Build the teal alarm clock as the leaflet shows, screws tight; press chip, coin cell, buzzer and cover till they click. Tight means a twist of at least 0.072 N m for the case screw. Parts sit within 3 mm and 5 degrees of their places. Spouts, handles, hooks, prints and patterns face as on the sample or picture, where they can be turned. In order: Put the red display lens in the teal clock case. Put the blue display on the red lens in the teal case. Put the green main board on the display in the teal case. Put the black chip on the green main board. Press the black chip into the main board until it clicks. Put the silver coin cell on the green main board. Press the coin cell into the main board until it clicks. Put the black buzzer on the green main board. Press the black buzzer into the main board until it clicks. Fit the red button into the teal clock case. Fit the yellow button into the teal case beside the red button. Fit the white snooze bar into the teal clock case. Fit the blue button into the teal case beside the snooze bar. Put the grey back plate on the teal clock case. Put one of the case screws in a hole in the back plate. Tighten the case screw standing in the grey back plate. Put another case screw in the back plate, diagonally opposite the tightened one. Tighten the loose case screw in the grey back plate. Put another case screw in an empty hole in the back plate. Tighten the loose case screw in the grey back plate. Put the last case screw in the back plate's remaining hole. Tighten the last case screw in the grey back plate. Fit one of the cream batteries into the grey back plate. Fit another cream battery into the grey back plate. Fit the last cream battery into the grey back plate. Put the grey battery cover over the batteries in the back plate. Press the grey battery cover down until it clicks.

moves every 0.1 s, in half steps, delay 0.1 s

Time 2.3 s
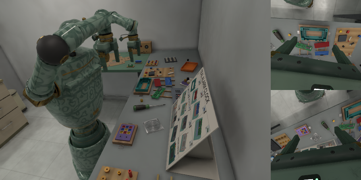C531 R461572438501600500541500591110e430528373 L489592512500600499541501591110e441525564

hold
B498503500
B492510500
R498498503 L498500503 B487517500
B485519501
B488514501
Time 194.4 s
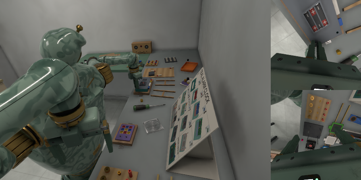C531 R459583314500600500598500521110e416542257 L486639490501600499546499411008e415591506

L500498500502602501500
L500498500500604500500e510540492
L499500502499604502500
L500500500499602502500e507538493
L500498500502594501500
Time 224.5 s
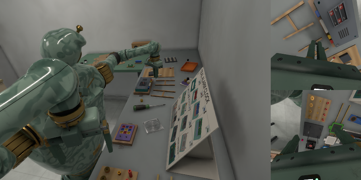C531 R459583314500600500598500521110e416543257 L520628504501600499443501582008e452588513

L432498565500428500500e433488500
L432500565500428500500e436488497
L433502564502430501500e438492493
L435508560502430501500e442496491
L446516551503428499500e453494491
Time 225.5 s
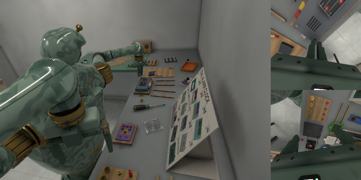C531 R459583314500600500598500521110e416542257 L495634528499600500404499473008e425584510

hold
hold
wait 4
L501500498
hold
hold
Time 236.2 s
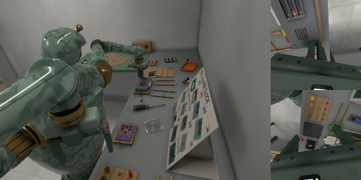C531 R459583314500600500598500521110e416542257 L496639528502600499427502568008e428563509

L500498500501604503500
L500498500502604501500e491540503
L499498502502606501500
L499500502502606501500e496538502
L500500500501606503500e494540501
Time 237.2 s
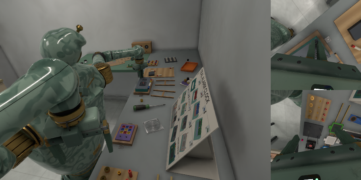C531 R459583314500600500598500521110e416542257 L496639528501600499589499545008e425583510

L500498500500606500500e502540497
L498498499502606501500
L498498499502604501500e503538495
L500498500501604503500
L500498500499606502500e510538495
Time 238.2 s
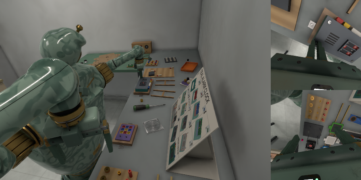C531 R459583314500600500598500521110e416542257 L496639528502600499492499400008e429605507

L500498500501582503500
L500498500500536500500
L498498499500508500500
hold
hold
hold
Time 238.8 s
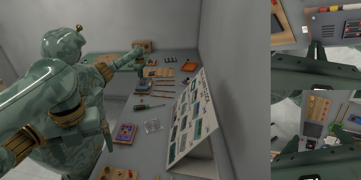C531 R459583314500600500598500521110e416542257 L496639528501600500447500415008e431609506

L498498499500500500510
L497498501500492500506
L497498501500454500500
L499500502499416497500e488476507
L500500500499400497500
L500500500499396497500e490468508
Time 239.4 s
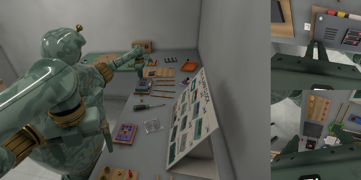C531 R459583314500600500598500521110e416542257 L495639528501600499478500402014e429606507

L499498502501396498500
L498500499500394500500e487466506
L498500499498394499500
L500500500499394497500e494466506
L499498502501394498500
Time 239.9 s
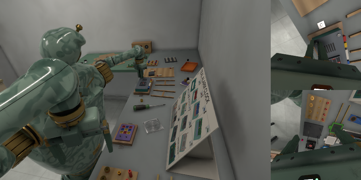C531 R459583314500600500598500521110e416542257 L495639528501600499571498429014e426596509

L500498500501398498500e495464504
L500500500499398497500
L500500500499394497500e496466502
L497500501498394499500
L498500499498394499500e499464502
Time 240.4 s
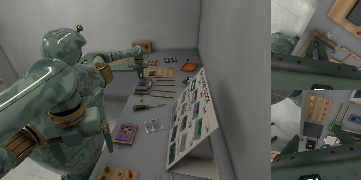C531 R459583314500600500598500521110e416542257 L495639528502600500598498522014e425586510

L500498500499396497500
L500498500499396497500e500464500
L499500502498396499500
L499500502500394500500e506464499
L498500499500396500500
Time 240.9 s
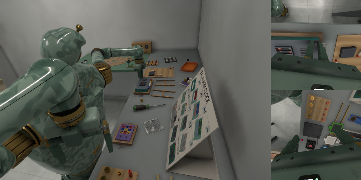C531 R459583314500600500598500521110e416542257 L495639528502600499543500590014e425575510

L499498497499396497500e507464497
L500498500499396497500
L499500502499394497500e509464497
L500500500498396499500
L498500499498396499500e513464494
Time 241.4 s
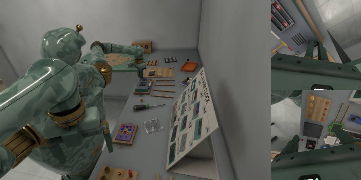C531 R459583314500600500598500521110e416542257 L495639528502600500438501579014e428565509

L498500499499396497500
L498500499501402498500e514466493
L499500502500442500500
L499500502498482499500
hold
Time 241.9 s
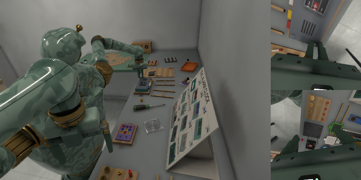C531 R459583314500600500598500521110e416542257 L495639527501600500400501506014e431556508

L500500500500500500486
hold
L497500501
hold
L497500501500508500500
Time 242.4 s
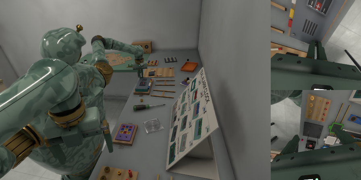C531 R459583314500600500598500521110e416542257 L496639528502600499400502503008e432556508

L497498501502546501500
L497498501502586501500e484532506
L497498501502604501500
L497500501502606501500e484542506
L497500501501604503500
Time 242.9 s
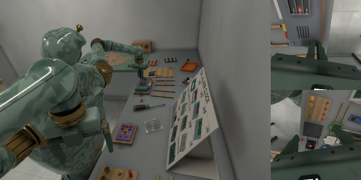C531 R459583314500600500598500521110e416542257 L496639528502600500416502554008e429561509

L497500501501608503500e490540505
L497498501502608501500
L499498502502606501500e491540503
L499498502502606501500
L499498502502606501500e494540501
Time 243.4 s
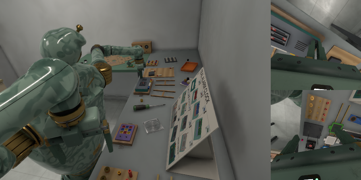C531 R459583314500600500598500521110e416542257 L496639528502600499501501600008e426572510

L497500501502606501500
L497500501502608501500e496542500
L497498501502606501500
L497498501502606501500e501540498
L497498501502606501500
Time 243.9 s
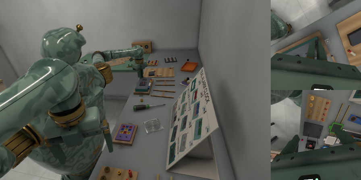C531 R459583314500600500598500521110e416542257 L496639528502600499586499551008e425583510

L499498502502604501500e502538497
L497498501502606501500
L497500501502606501500e505538496
L498500499502608501500e506542494
L497498501502606501500
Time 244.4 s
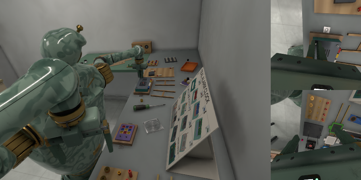C531 R459583314500600500598500521110e416542257 L496639528501600499589498454008e426593509

L497498501501606503500e510540492
L497498501501606503500
L497498501500606500500e514536493
L498498499500606500500
L498498499502606501500e515536491
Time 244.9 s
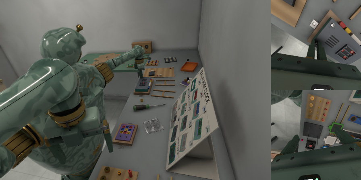C531 R459583314500600500598500521110e416542257 L496639528501600499508499400008e428604507

L497498501502598501500
L497500501500560500500
L497500501500520500500
hold
L497498501502500501500
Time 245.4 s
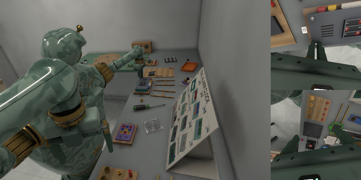C531 R459583314500600500598500521110e416542257 L496639528502600499443500418008e431610506

L497498501502500501510
L497498501500498500506
hold
hold
L500500500500492500500
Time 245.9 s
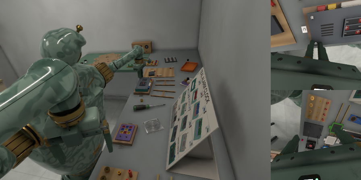C531 R459583314500600500598500521110e416542257 L495639528502600499443500418014e431610506

L500500500500454500500e493488503
L500500500500414500500
L500500500500398500500e485466509
L500498500499396497500
L500498500499394497500e486464507
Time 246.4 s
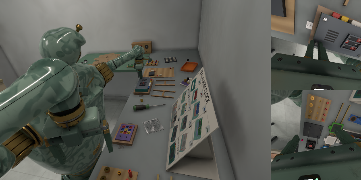C531 R459583314500600500598500521110e416542257 L495639528501600499484499401014e429605507

L500498500501394498500e488470507
L499500502501396498500
L500500500499394497500e490464505
L500498500499392497500
L498498499498394499500e497462505
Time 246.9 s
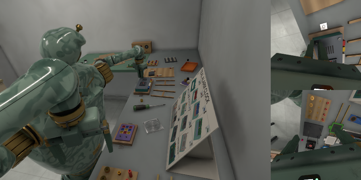C531 R459583314500600500598500521110e416542257 L495639528501600499581498442014e426595509

L498500499498396499500
L500500500499394497500e496466502
L499500502501394498500
L497500501500394500500e499464502
L498500499498394499500
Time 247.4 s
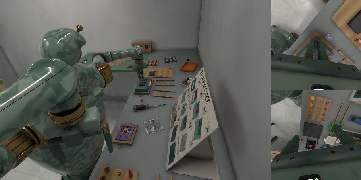C531 R459583314500600500598500521110e416542257 L495639528502600500592499538014e425584510

L500500500499396497500e500466500
L500500500499394497500
L500500500499394497500e506464499
L500500500498394499500
L501500498498394499500e508464498
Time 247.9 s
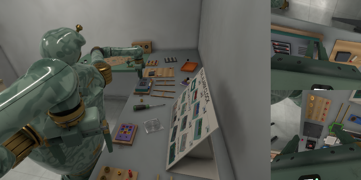C531 R459583314500600500598500521110e416542257 L495639528502600500516500599014e425573510

L500500500501394498500
L500500500501396498500e512464496
L500500500498394499500
L502500501498394499500e515464495
L499500502499396497500
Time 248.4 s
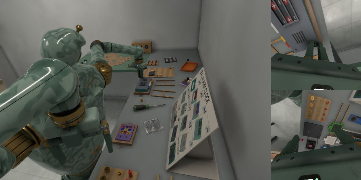C531 R459583314500600500598500521110e416542257 L495639528501600500431501573014e428562509

L497500501499402497500
L498500499500440500500e510480495
L500500500500480500500
hold
L499500502500502500486
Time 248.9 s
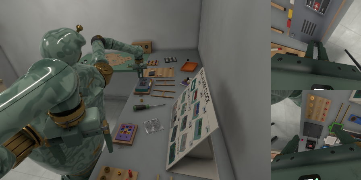C531 R459583314500600500598500521110e416542257 L495639528501600500400501504014e431556508

hold
hold
hold
L497502501500508500500
L497502501502544501500
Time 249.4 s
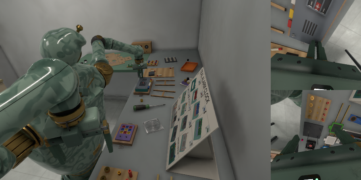C531 R459583314500600500598500521110e416542257 L496639528502600499400502504008e431556508

L497500501502584501500e484532506
L497500501501604503500
L497500501501608503500e483542508
L497500501501606503500
L497500501502606501500e488540504
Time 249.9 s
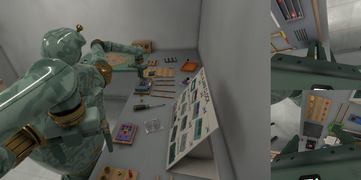C531 R459583314500600500598500521110e416542257 L496639528502600500429502570008e428564509

L497500501502606501500
L497500501502606501500e489542502
L497500501502606501500
L497500501502606501500e494540501
L497500501502604501500
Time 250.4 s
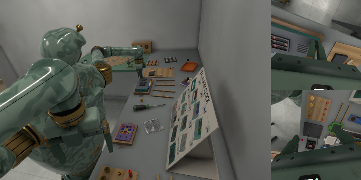C531 R459583314500600500598500521110e416542257 L495639528502600499522500597008e425574510

L497500501502606501500e496540500
L497500501502608501500e500544500
L497500501502606501500
L497500501502606501500e499538497
L497500501502606501500e502542497
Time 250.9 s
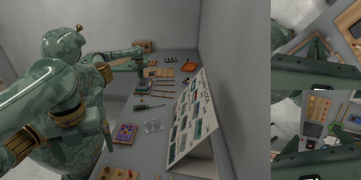C531 R459583314500600500598500521110e416542257 L495639528502600499591499542008e425585510

L497500501502608501500e505542496
L497500501502606501500
L497498501502604501500e506540494
L497498501502606501500
L497500501502606501500e510538492
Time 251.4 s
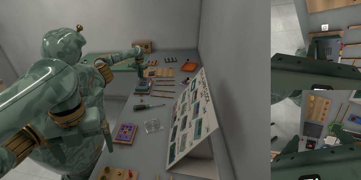C531 R459583314500600500598500521110e416542257 L496639528502600499578498437008e426595509

L497500501502606501500
L497498501501606503500e513540491
L497498501501606503500
L497498501502608501500
L496498502500600500500e515532491
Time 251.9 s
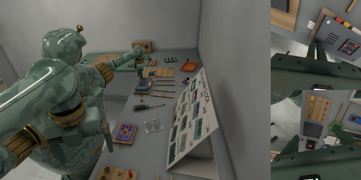C531 R459583314500600500598500521110e416543257 L496639528501600499498499400008e429606507

L496498502501560503500
L497500501502520501500
hold
hold
L496498502500500500510
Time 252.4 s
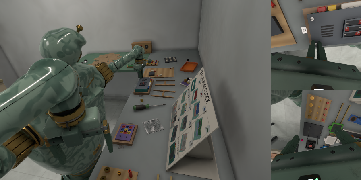C531 R459583314500600500598500521110e416542257 L496639528502600500443501418008e431610506

L497498501500500500506
hold
hold
hold
hold
hold
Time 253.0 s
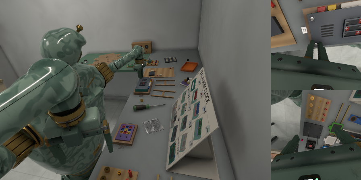C531 R459583314500600500598500521110e416542257 L495639528502600500442501418014e431610506

L500500500500498500500
L500500500500490500500
L500498500500454500500
L500500500500414500500e487470509
L499500502499396497500
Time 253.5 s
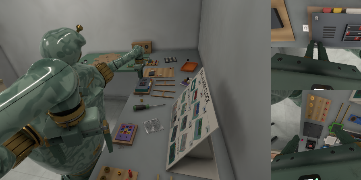C531 R459583314500600500598500521110e416542257 L495639528501600500464500407014e430608506

L500500500499394497500e486468507
L500500500501396498500
L500500500501396498500e491468506
L500500500499394497500
L500500500499394497500e490464505
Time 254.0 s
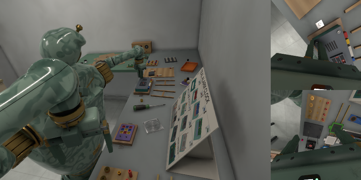C531 R459583314500600500598500521110e416542257 L495639528501600500560499420014e427599509

L502500501498394499500
L502500501498394499500e497464505
L499500502501394498500
L499500502501396498500e496466502
L498500499499396497500
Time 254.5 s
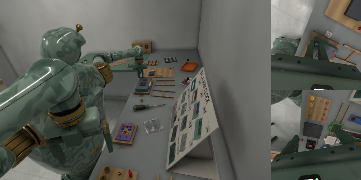C531 R459583314500600500598500521110e416542257 L495639528502600499600498500014e425588510

L501500498498394499500e497466501
L500500500498392499500
L500500500499394497500e500464500
L500502500501394498500
L500502500500394500500e507464500
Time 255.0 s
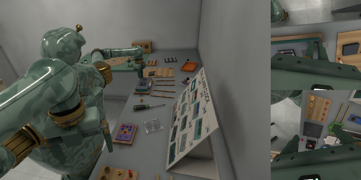C531 R459583314500600500598500521110e416542257 L495639528502600500544499590014e425578510

L501502498498396499500
L503502499499394497500e507466497
L503502499499394497500
L503502499499394497500e512464496
L502502501499396497500
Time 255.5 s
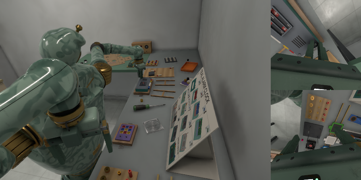C531 R458583314500600500598500521110e416542257 L495639528502600500447501585014e427567510

L502502501499394497500e515464495
L501502503498394499500
L499502502500400500500e516466494
L500502500500438500500
hold
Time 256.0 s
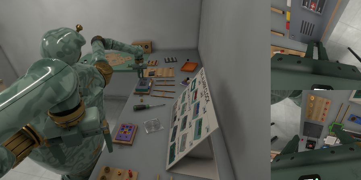C531 R459583314500600500598500521110e416542257 L495639528501600499400501506014e431557508

hold
L499502502500500500486
hold
hold
hold
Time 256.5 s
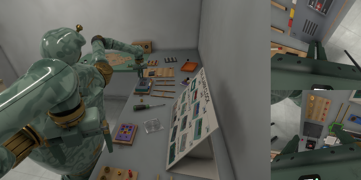C531 R459583314500600500598500521110e416542257 L496639528502600499400502502008e432556508

L497502501502510501500
L497502501502548501500
L497502501502588501500e484534506
L497502501502604501500
L497502501502608501500e486542507
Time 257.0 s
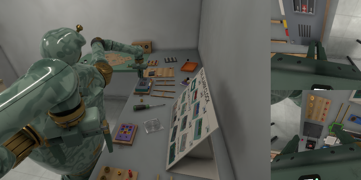C531 R459583314500600500598500521110e416542257 L496639528502600500410502544008e430559509

L497502501501610503500e484546506
L497502501501610503500
L499502502502610501500e488542504
L499502502502608501500
L499502502502610501500e493542503
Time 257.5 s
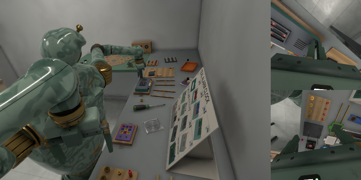C531 R459583314500600500598500521110e416542257 L496639528502600499490501599008e426570510

L499502502502608501500e492546502
L499502502502610501500
L499500502502610501500e496542500
L497500501502608501500
L497500501502608501500e495542497
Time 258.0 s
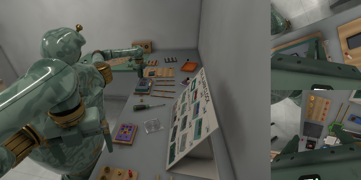C531 R459583314500600500598500521110e416542257 L496639528501600499580500560008e425580510

L497500501502606501500
L499500502502606501500e502542497
L499500502502608501500
L497500501502606501500e503540495
L497500501502604501500
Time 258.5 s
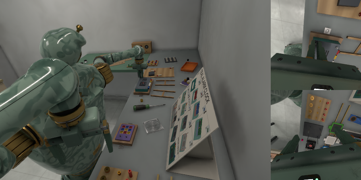C531 R459583314500600500598500521110e416542257 L496639528501600499596498472008e426591510

L497500501502604501500e504540493
L497500501502606501500
L497500501502608501500e508542491
L497500501501608503500
L497500501501606503500e511538490
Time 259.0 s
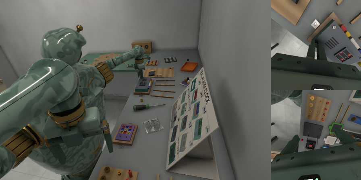C531 R459583314500600500598500521110e416542257 L496639528502600499528499404008e428601508

L497500501500606500500
L497500501500598500500e514534490
L499500502501562503500
L500500500
hold
